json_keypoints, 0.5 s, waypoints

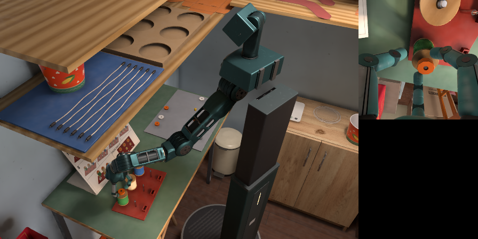R 258 523 986, 0 0 -100, -99 -17 0, 47, tips 0 -30 152, 27 15 153, -30 17 153. Base. Camera -609 916 2223, 56 -50 -66, -66 -75 1
{"arm": {"points": [257.9, 522.7, 1105.7, 290.8, 528.4, 985.7, 224.7, 517.1, 985.7], "thumb": [0.0, -30.2, 152.5], "index": [26.7, 15.4, 152.5], "middle": [-29.8, 17.2, 152.7]}, "base": [0.0, 0.0, 0.000]}

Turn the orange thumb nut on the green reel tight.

{"arm": {"points": [219.0, 530.8, 1105.8, 251.8, 536.4, 986.0, 187.8, 525.6, 985.6], "thumb": [0.0, -31.0, 152.2], "index": [25.0, 14.7, 152.1], "middle": [-26.7, 15.0, 151.8]}, "base": [0.2, 0.0, -0.001]}
